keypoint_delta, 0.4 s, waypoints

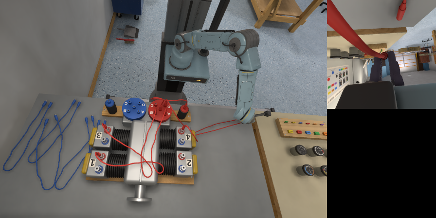R 596 784 362, 69 71 13, -23 4 97, 13. Base. Camera 883, 9 88 46, 99 -10 0

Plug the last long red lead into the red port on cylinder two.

R426374491435546492433548465 B500500500
